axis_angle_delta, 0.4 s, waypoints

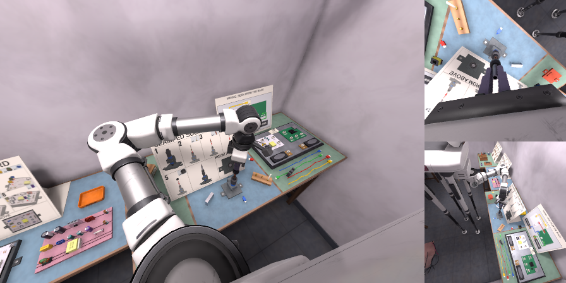R 530 -218 214, 0 0 -100, -83 56 0, 12. Base. Camera 247 -24 682, 67 -21 -71, -30 -95 0

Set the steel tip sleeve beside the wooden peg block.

position: -0.2 -0.4 4.7; rotation: 0.34 0.27 -0.90 0.3; gripper: 0.0
base: 0.0 0.0 0.0
